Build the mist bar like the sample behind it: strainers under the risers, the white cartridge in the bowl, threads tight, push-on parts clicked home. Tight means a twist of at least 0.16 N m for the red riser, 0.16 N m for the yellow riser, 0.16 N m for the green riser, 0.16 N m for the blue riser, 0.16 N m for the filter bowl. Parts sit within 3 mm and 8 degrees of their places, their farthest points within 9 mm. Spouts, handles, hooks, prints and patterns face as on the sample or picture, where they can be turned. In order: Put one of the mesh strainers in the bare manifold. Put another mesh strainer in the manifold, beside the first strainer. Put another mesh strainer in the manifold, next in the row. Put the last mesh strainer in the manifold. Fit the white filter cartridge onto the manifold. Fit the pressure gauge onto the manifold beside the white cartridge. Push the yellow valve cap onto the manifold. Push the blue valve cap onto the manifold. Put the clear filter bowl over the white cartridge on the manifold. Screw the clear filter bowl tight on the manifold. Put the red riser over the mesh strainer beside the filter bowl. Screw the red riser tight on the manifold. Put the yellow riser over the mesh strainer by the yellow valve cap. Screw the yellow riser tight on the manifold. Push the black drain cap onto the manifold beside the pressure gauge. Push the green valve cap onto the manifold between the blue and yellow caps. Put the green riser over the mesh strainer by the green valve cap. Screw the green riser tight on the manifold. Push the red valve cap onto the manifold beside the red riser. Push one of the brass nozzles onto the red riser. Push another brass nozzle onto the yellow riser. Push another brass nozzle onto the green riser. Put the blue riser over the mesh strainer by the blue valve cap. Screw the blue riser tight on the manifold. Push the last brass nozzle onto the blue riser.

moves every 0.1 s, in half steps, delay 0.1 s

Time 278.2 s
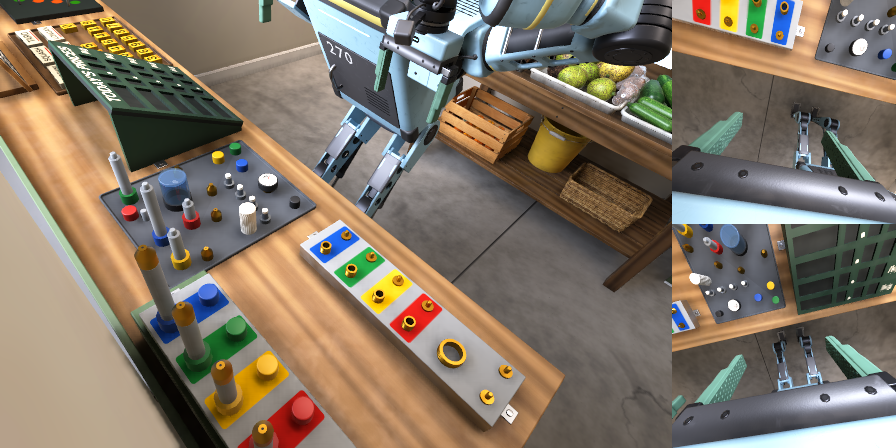C547 R469567445500600500432500573110e437533512 L543582402499600500432500573110e619539399

hold
R495500506
R485500517
R467500535
R447500551
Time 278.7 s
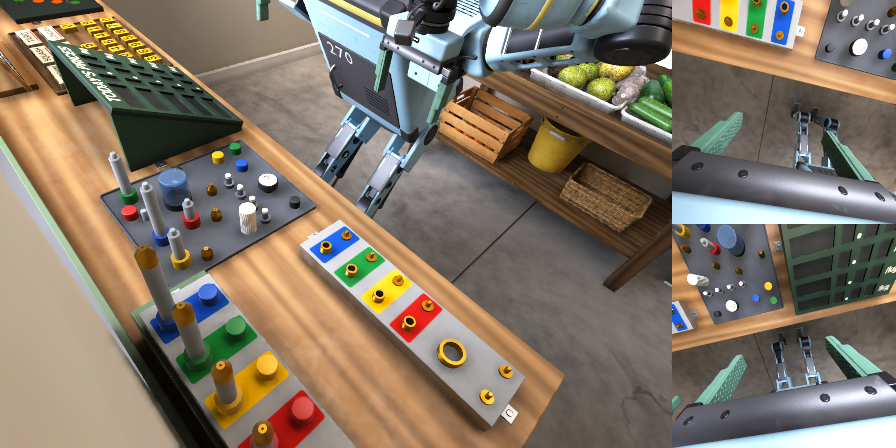C547 R465567449500600500432500573110e434533516 L543582402499600500432500573110e619539399

R436500564
R430500570e459512576
R430500572e464512578
R430500572e469516578
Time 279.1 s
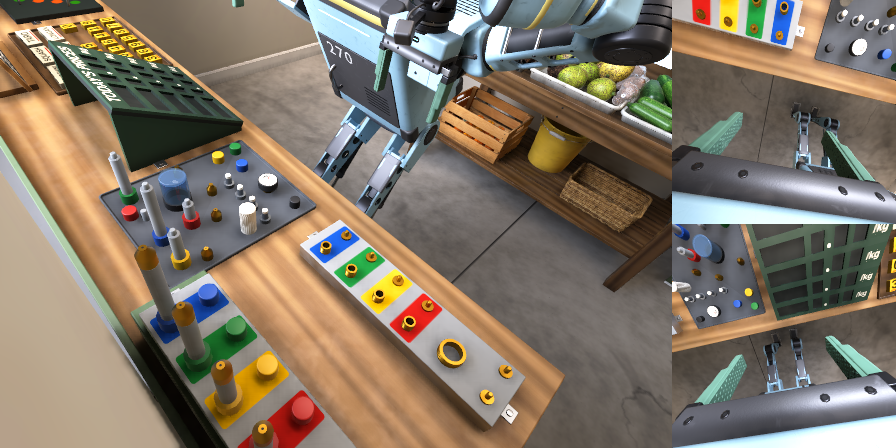C547 R451567463500600499432500573110e425536532 L543582402499600500432500573110e619539399

R435500566
R440498559
R454500546
R468500531
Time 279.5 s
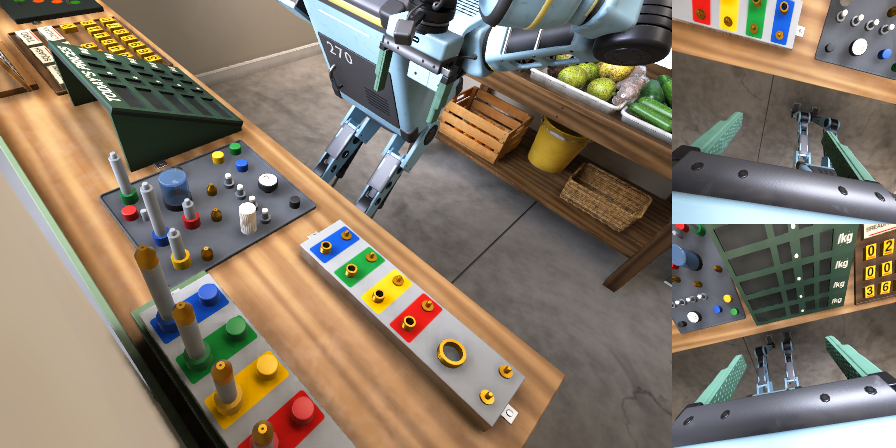C547 R439567475500600499432500573110e420540543 L543582402499600500432500573110e619539399

R486500515
R495500504
hold
hold
R500498500 L500498500
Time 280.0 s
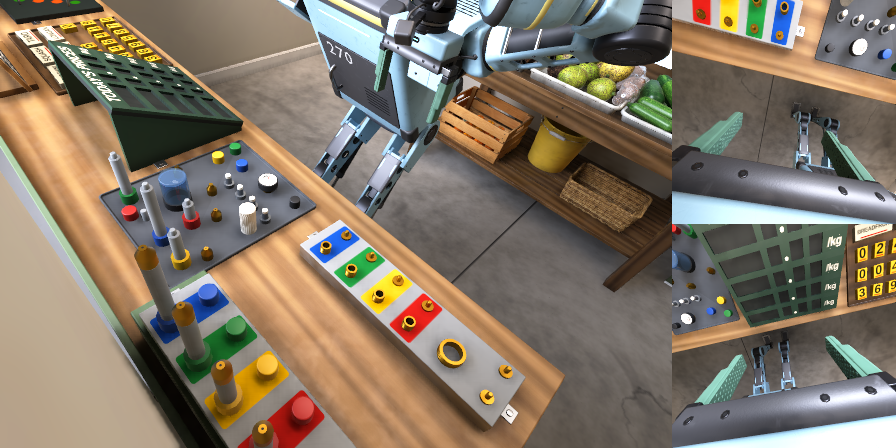C547 R436567478500600500432500573110e419542547 L543582402499600500432500573110e619539399

R500486500e491510486 L500486500e504474513
R502468501499500502500e485514477 L502468501499500502500e508446524
R502454501e492492480 L501454503e508428529
R501446503e502466492 L502448501e503424529
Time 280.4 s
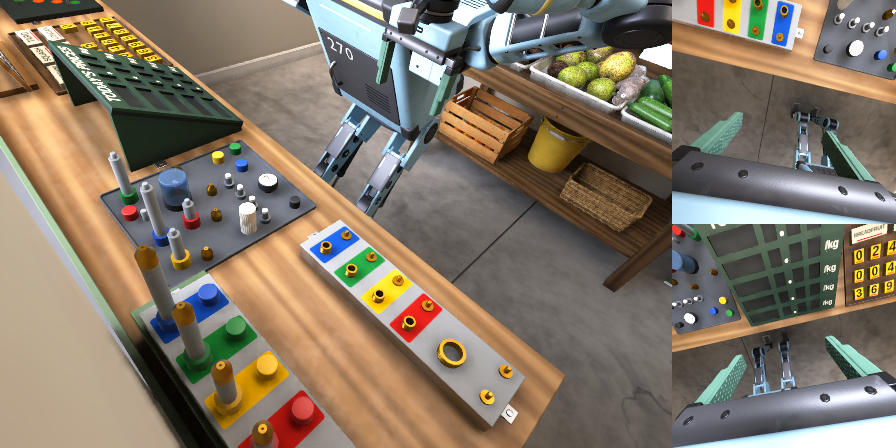C547 R436561478499600499432500573110e418542544 L543576403499600499432500573110e621530403

R502446501500500500500e507456499 L500446500e502428526
R500454500e506458501 L500454500e501436521
R498472499e505464503 L498470499e498442513
R497490496501500498500e503476504 L499488497501500498500e496454507
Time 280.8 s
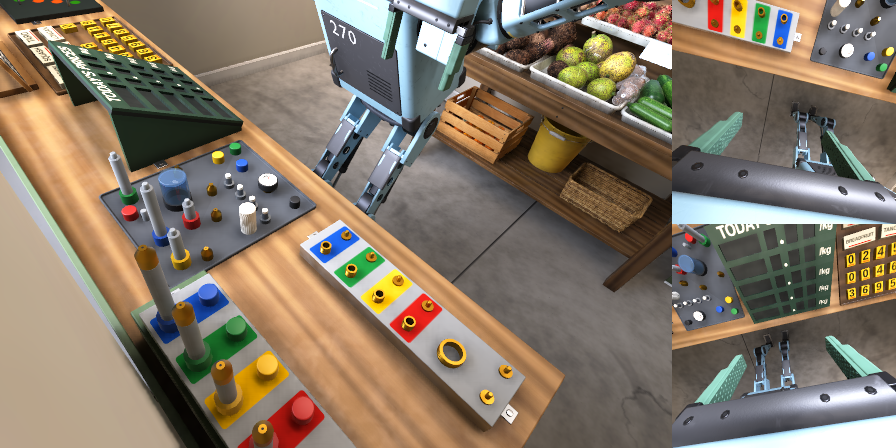C547 R437551478499600499432500573110e419535544 L543567403499600500432499573110e621518407

R497502496 L499500497
hold
R500500500 L500500500
hold
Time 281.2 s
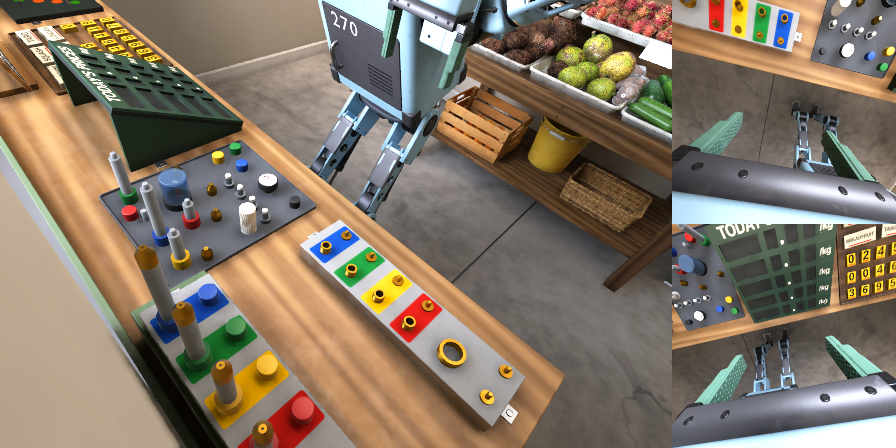C547 R436552478500600500432500573110e419532544 L543566402500600500432500573110e620513408

hold
B506499500
B518496500
B534492500
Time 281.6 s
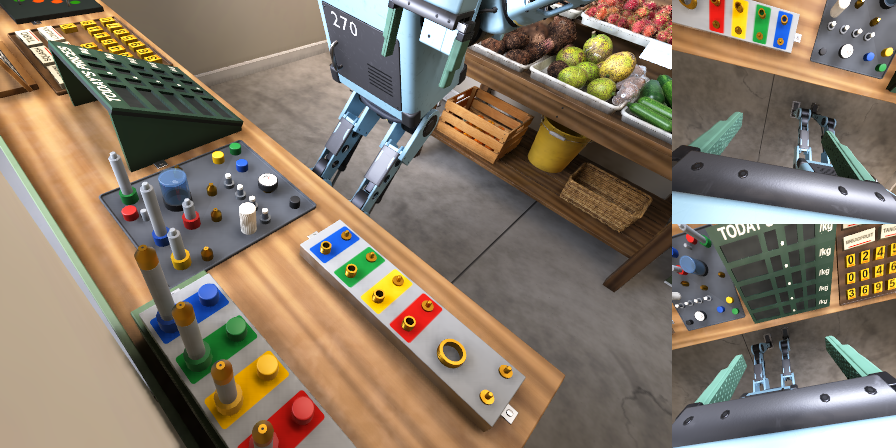C547 R435551477499600499432500573110e416532543 L542566401499600500432500573110e618513406

B547489500
B553488500
B551488500
B544490500
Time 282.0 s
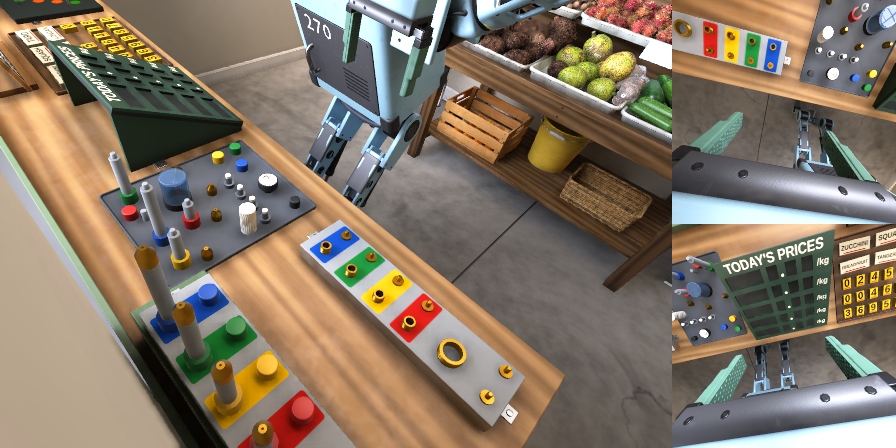C547 R414552465500600500432500573110e398532532 L521567389500600500432500573110e599513395

B531493500
B514497500
hold
hold
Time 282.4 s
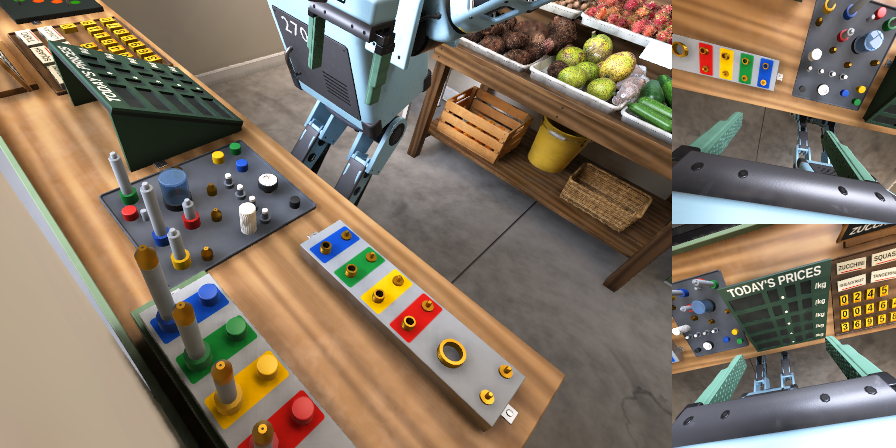C547 R406552460500600500432500573110e390532527 L513567385500600500432500573110e591513391

hold
hold
hold
hold
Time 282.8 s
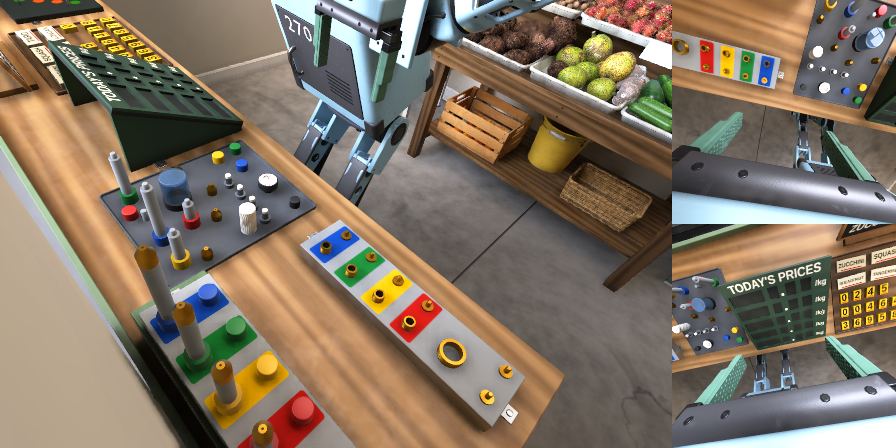C547 R408552461500600500432500573110e391532528 L514566386500600500432500573110e592513391

hold
hold
hold
L502500496500498500500
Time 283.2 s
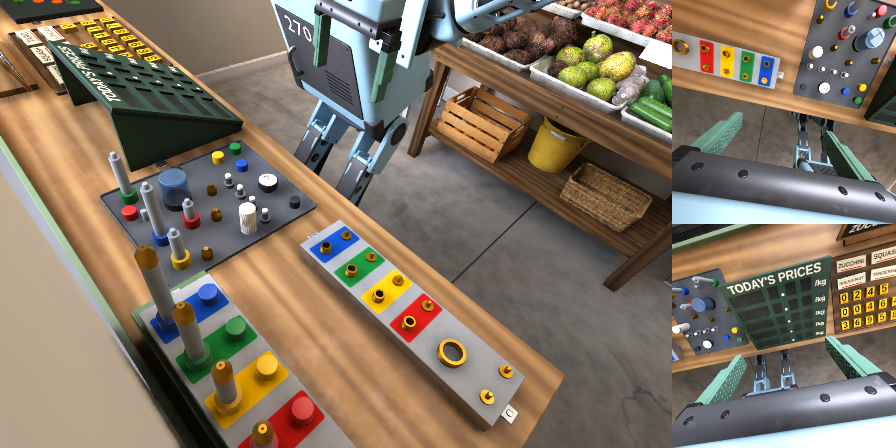C547 R408551461500600499432500573110e390532528 L515566386499600500432500573110e592513391

L505500496501496503500
L508500493503494504500
L510500489502494505500e517510502
L512500486502492505500e522512505
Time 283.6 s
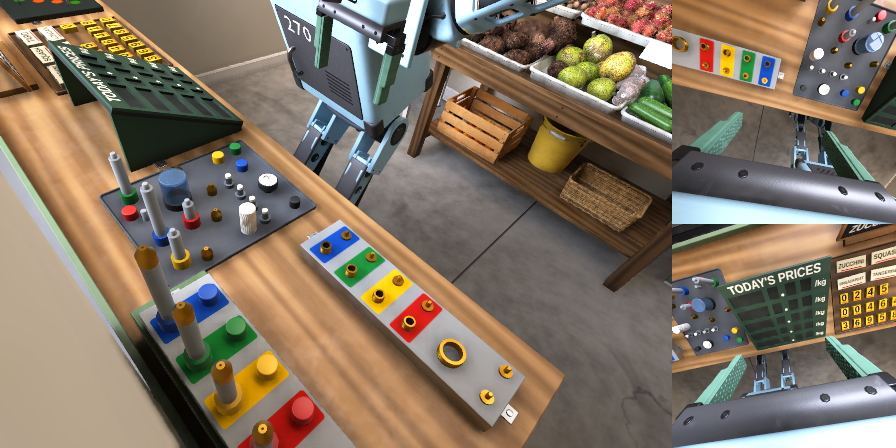C547 R408551461500600499432500573110e390532528 L516566384497600501429497570110e594515391

L514500485504490506500e525518504
L517502484504488509500e528524503
L519502481504488509500e532528503
L519504481506486510500e531532500
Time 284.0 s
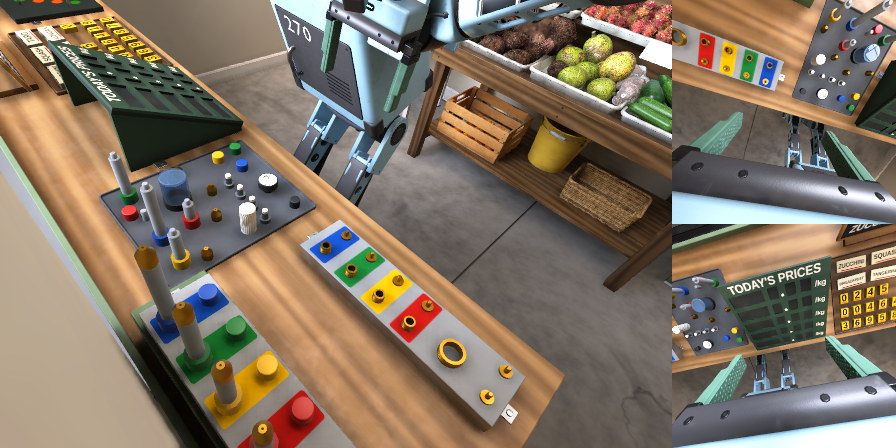C547 R408551461500600499432500573110e390532528 L520566381491599503424491564110e600520392

L519506481508486511500e531538500
L518508482507486513500e532544499
L515514483510486512500e531548496
L513516484512488513500e527548496
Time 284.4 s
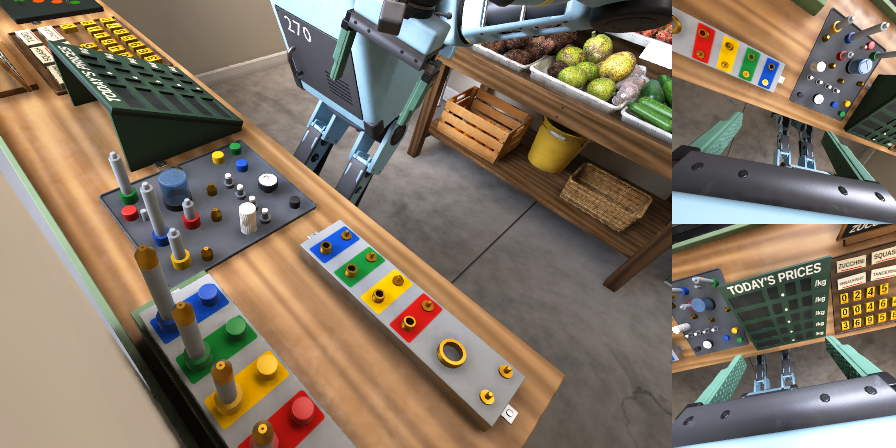C547 R408551461500600499432500573110e390532528 L523568377482598507419481556110e606526392

L511520483512488513500
L506522485512490513500
L499524488513492514500e512560486
L492526494514494512500e507564481
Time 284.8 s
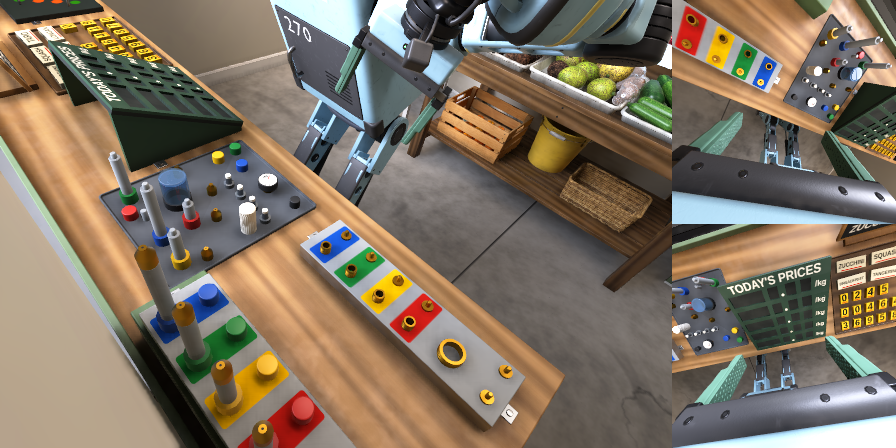C547 R408551461500600499432500573110e390532528 L525573373470594516418466546110e611541389

L486526497514496512500e497566476
L479526498514498512500e490562475
L470526501513500509500e483560471
L463526506513504509500e475552469
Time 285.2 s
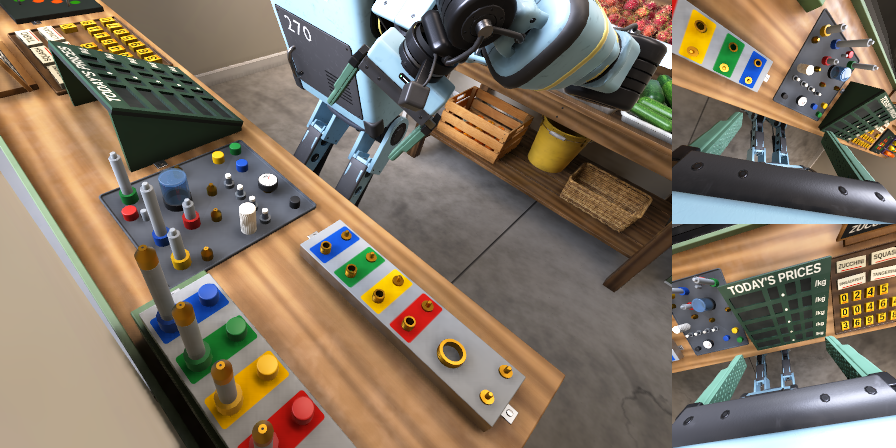C547 R408551461500600499432500573110e390532528 L521578373463590524420456541110e611552386

L457524509512506506500
L452520514511508505500e460546464
Re502498501 L449518516507510504500e455534466
L445516519506512501500e448524465
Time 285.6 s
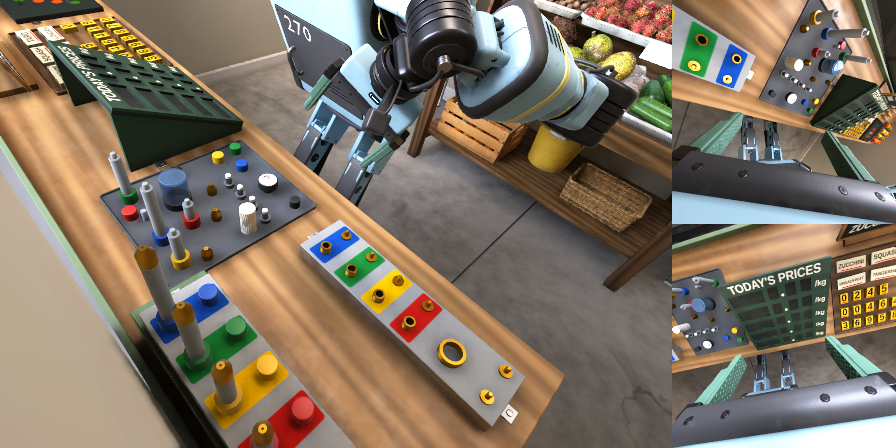C547 R408551461499600499432500573110e390532528 L512583375460585533424449541110e604563378

L441512524504514500500e440518463
L442508526501514498500e437508465
L445506528498514495500e438500468
L448502527496514494500e434490471
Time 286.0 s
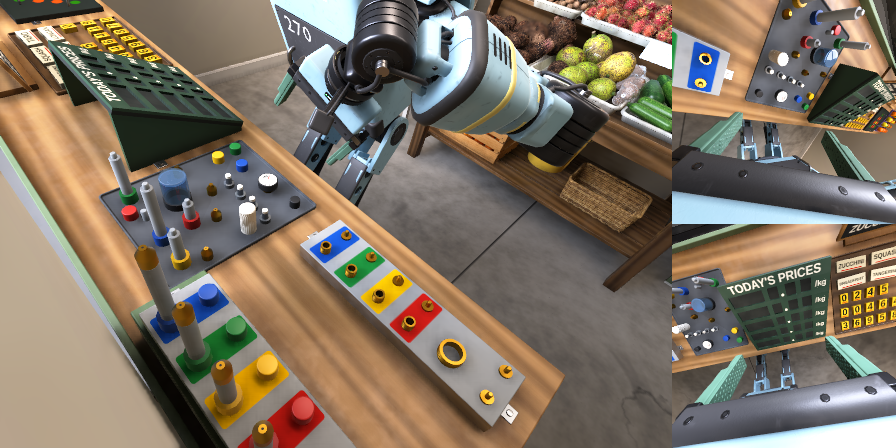C547 R408551461500600499432500573110e391532528 L498585381466585539428449548110e588566369

L451502526493514492500e437484474
L453502525490514493500e437476479
L458500526488512492500e441468483
L464500522487512491500e444466487
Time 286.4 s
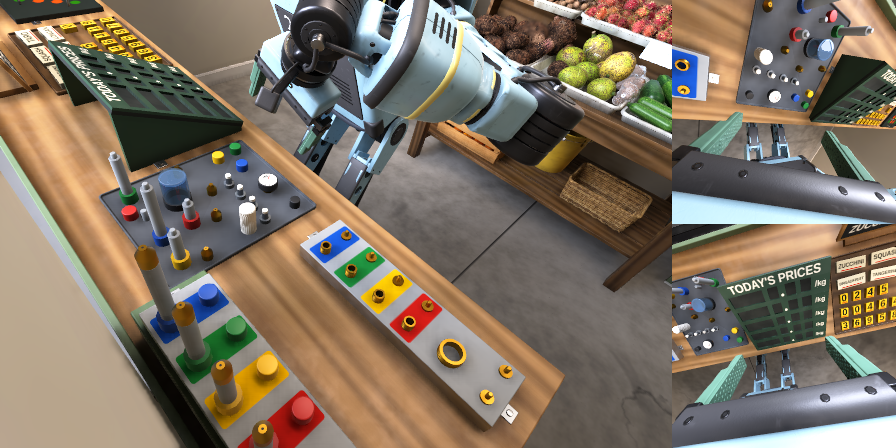C547 R408551461500600499432500573110e391532528 L488585386475590537431457558110e575561364

L469498518485510490500e448458491
R500500500 L470498514483508489500e451452495
L474496511483508489500e452454498
L480498508483506489500e457456500
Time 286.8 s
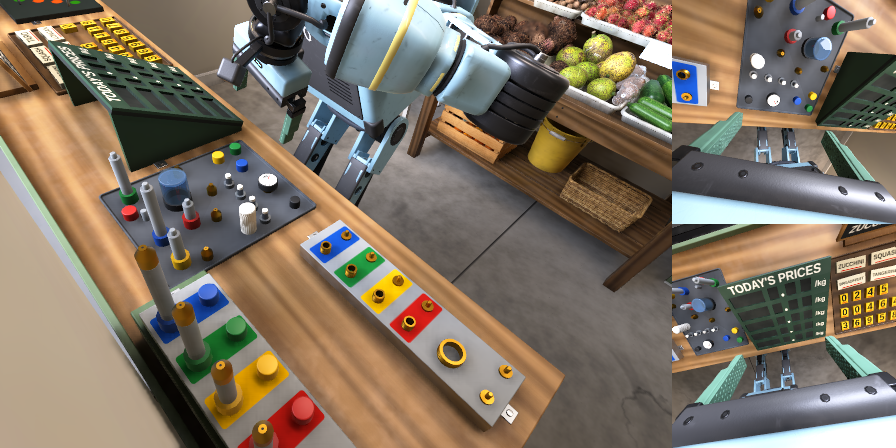C547 R408552461500600500432500573110e390532528 L482585390485595527432470567110e563552363

Re501498498 L485496503483504489500e464454504
L487494500482502491500e467454508
L489496499482502491500e471460508
L490494497484502492500e475460510
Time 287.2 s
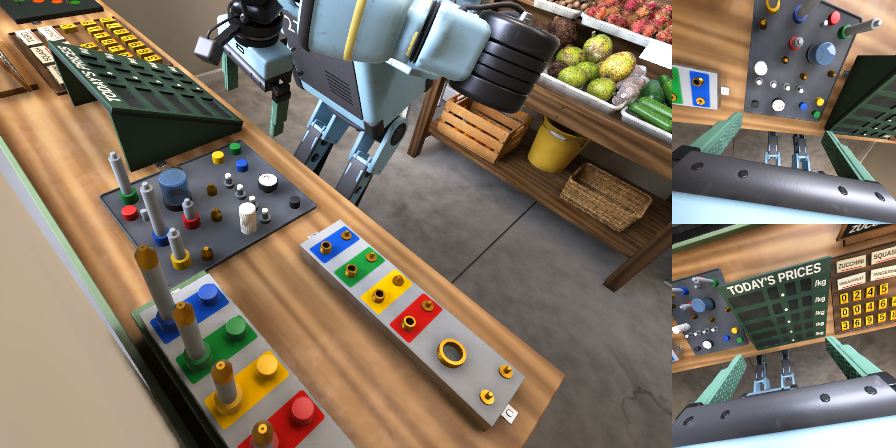C547 R408551461500600499432500573110e391532528 L479584390493599515432485572110e556543364

L493494496486502493500e481462511
L496494495485500494500e484470510
L496494494487500495500e488472510
L498496495491500495500
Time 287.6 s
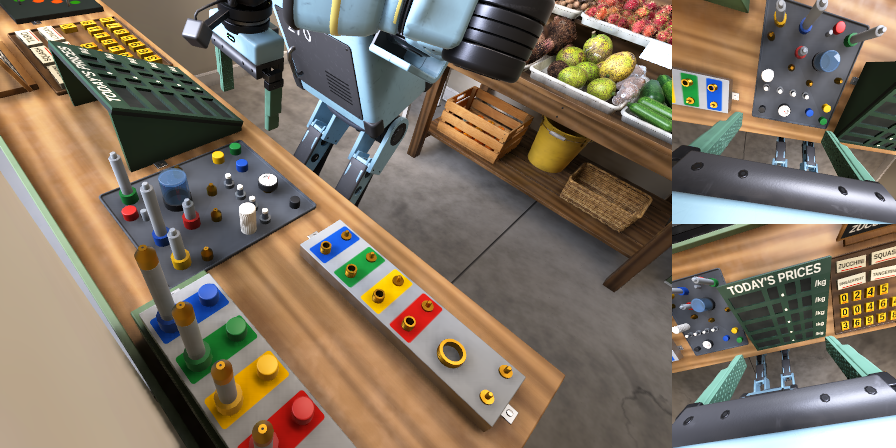C547 R408551461500600499432500573110e390532528 L477583389498600504432496573110e552535367

L498496495493498496500
L499496497495498497500e495484506
L498498499496500498500
hold
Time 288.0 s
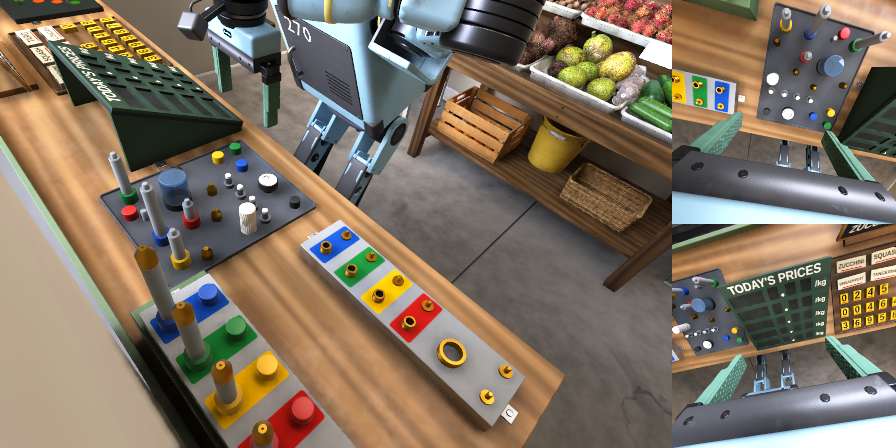C547 R408551461500600499432500573110e391532528 L477582388500600500431500573110e551532368

hold
hold
L504506497
L505516496500500500460
L508538493500500500460
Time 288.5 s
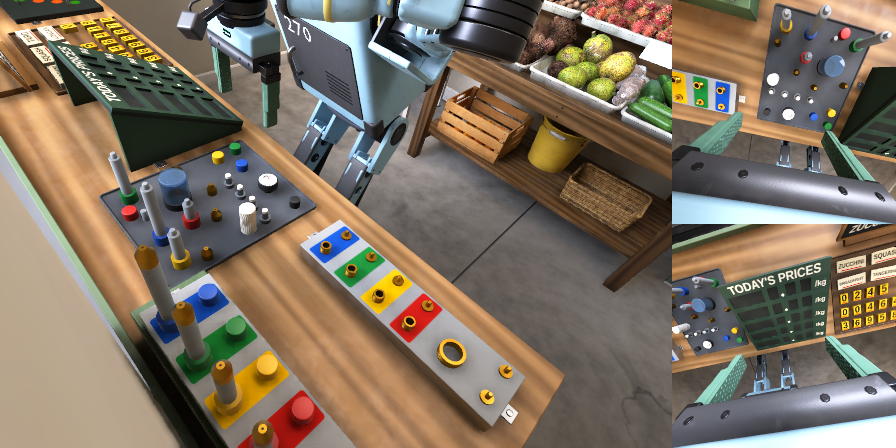C547 R408551461500600499432500573110e391532528 L477583388500600500431500573110e551533367

L510560489500500500460
L514582487502502501460
L515596483501502503460e517538489
L517604484499500502463
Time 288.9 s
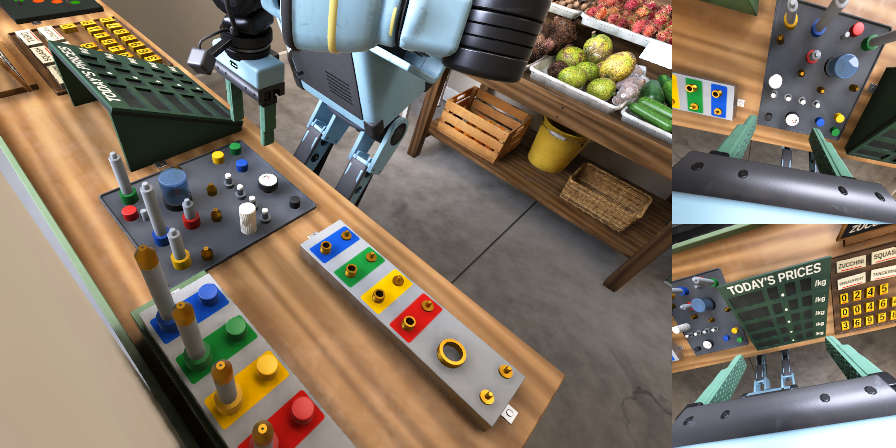C547 R408551461500600499432500573110e390532528 L479595386500600500432500573066e553539365

L515604483
L514604485500502500500
L514596487
L512576490e503532495
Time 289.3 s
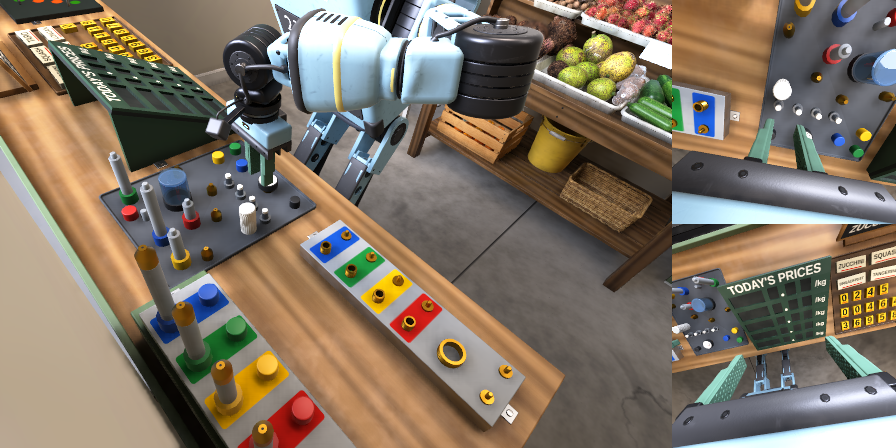C547 R408551461500600499432500573110e391532528 L482617382500600500432500573029e556548363

L505552494e499516497
L502528496
L500514500
L500510500
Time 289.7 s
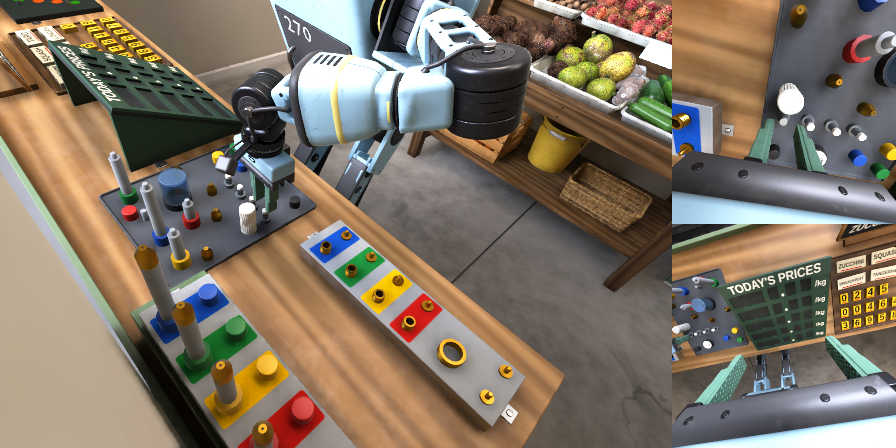C547 R408551461500600499432500573110e391532528 L484630381499600500432500574029e556554362

L500506500
hold
hold
hold
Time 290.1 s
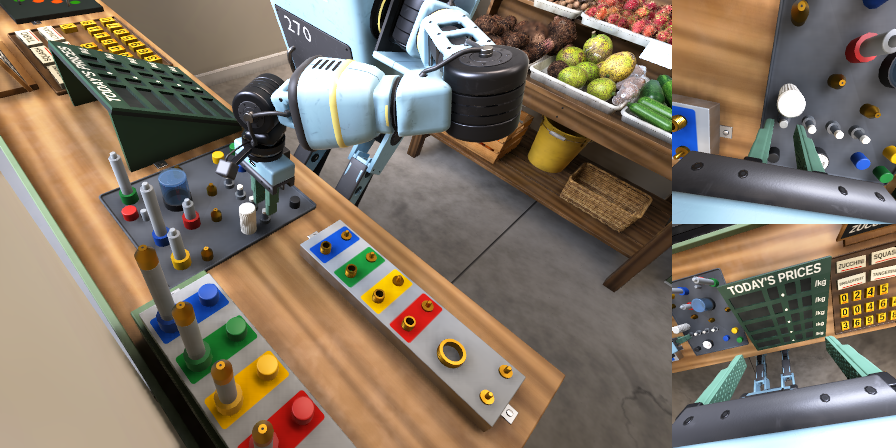C547 R408551461500600499432500573110e390532528 L484631381499600500432500573029e556554362

L500516500
L499528497
L499526497
L500514500
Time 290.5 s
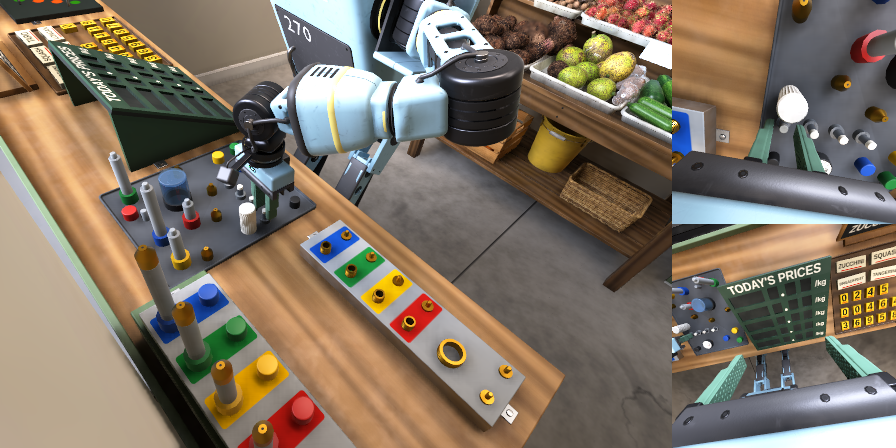C547 R408551461500600499432500573110e391532528 L484635380499600500432500573029e555556362

hold
hold
L500502500500500500481
hold
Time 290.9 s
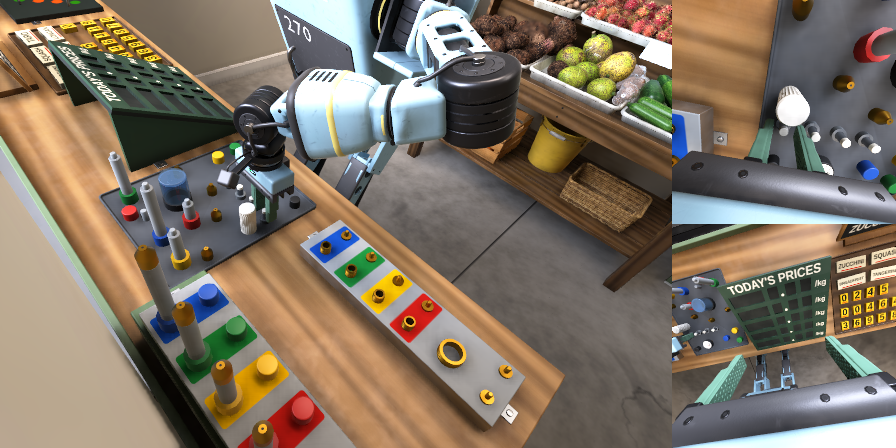C547 R408551461500600499432500573110e391532528 L484636381499600500432500573022e555556362

hold
hold
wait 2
L500488500
L504474497
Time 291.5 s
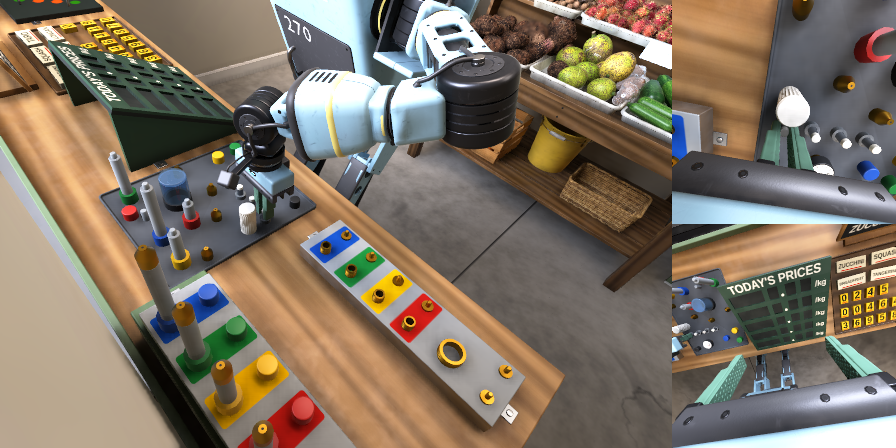C547 R408551461500600499432500573110e391532528 L484636381499600500432500573011e555556362

L516458486
L531448471
L551454452e570484509
L567468440
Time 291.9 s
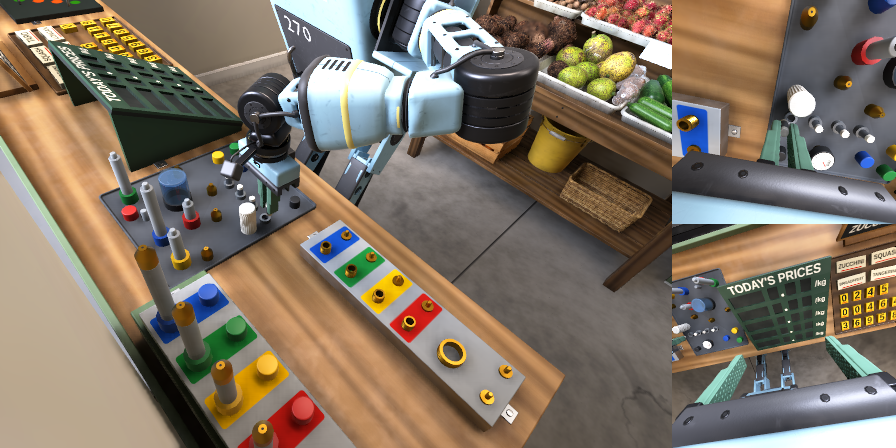C547 R408551461500600499432500573110e390532528 L487628377499600500432500574011e561554363

L574478435
L575484433
L573488432
L576492431
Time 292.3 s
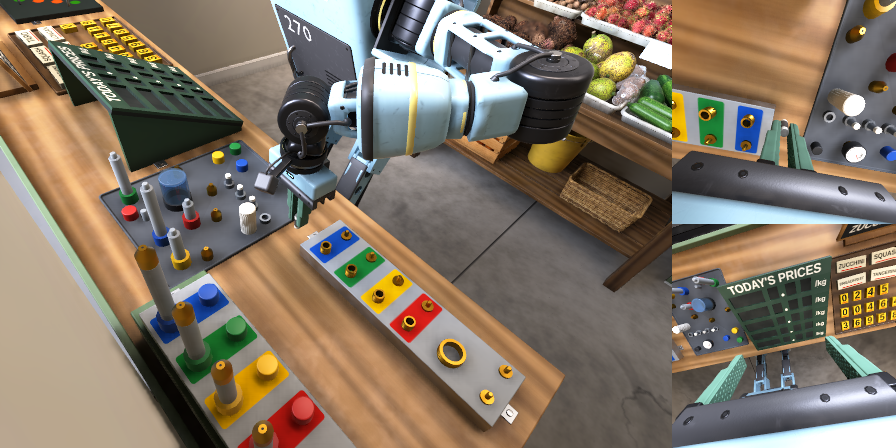C547 R408551461500600499432500573110e391532528 L502623364499600500432499574011e579555366

L576496431
L576496431
L576496431
L576498431
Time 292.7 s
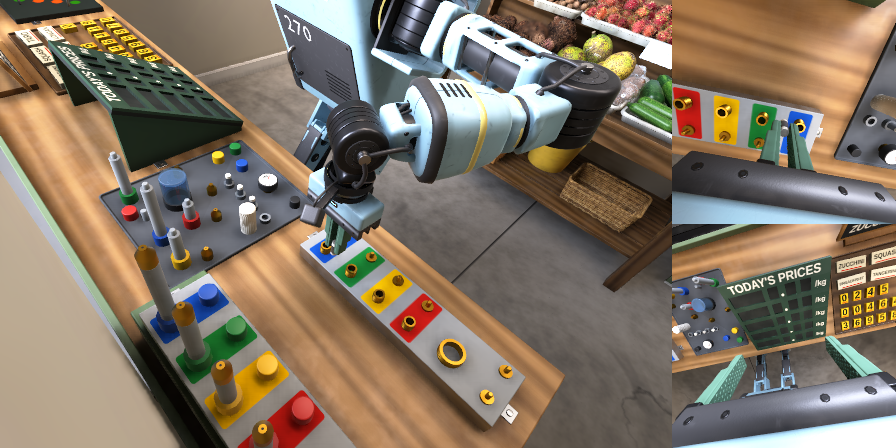C547 R408551461500600499432500573110e390532528 L519621349499600500432499574011e593559372

L576500431500498500500
L575500433
L575502433
L569502436
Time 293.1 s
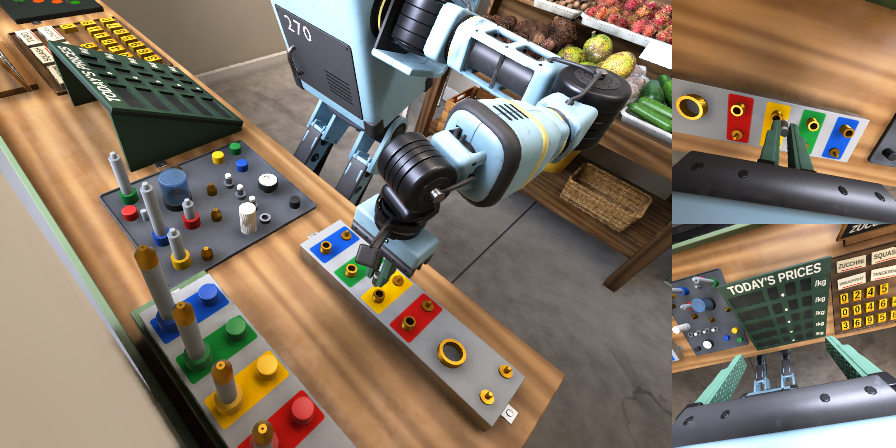C547 R408551461500600499432500573110e390532528 L535621335498600501432498573011e601562376

L552506450
L534510468
L516512486
L505510496498500499500
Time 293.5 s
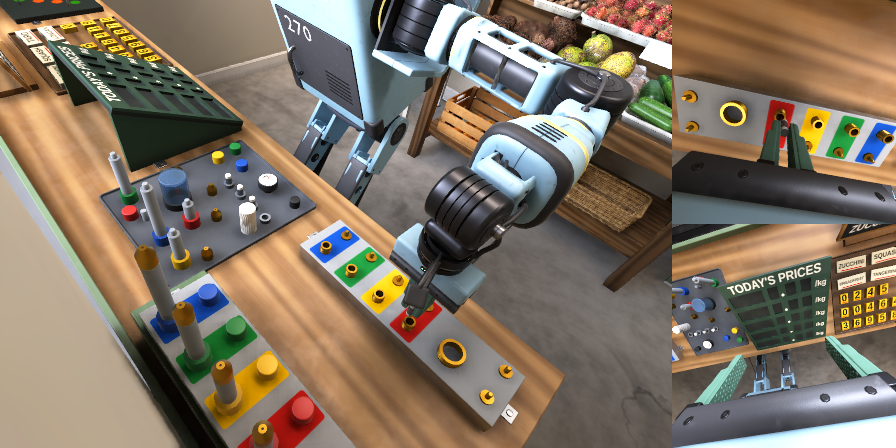C547 R408551461500600499432500573110e390532528 L547623323498600500432498573011e603563378

L500508500
hold
L499504502
hold
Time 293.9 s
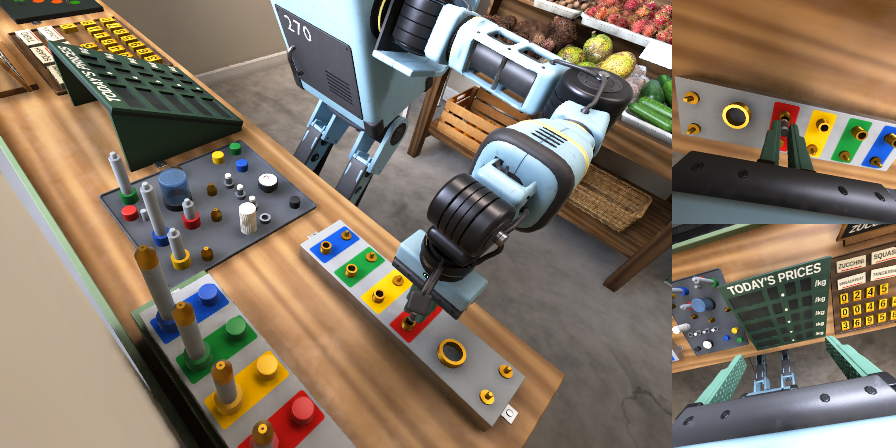C547 R408551461500600499432500573110e391532528 L547624323499600500432499573011e603563378

hold
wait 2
L498502499
L498504499
L498506499
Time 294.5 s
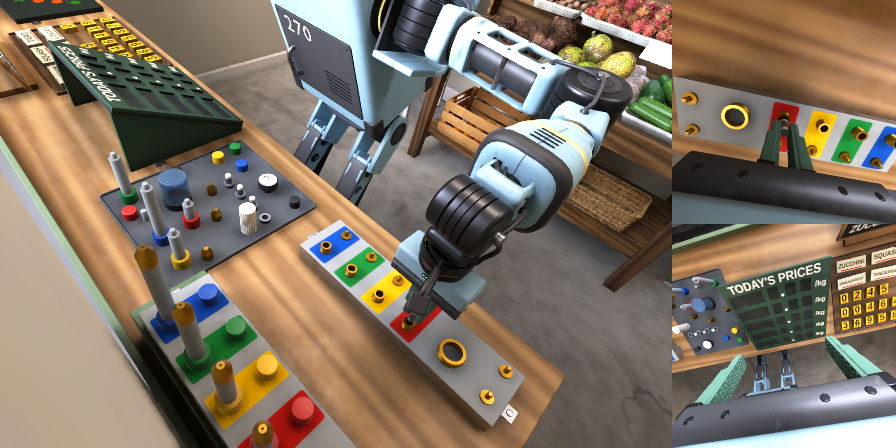C547 R408551461500600499432500573110e391532528 L547625323499600500432499573011e602563378

L500506500
L500508500
L500512500
L500516500
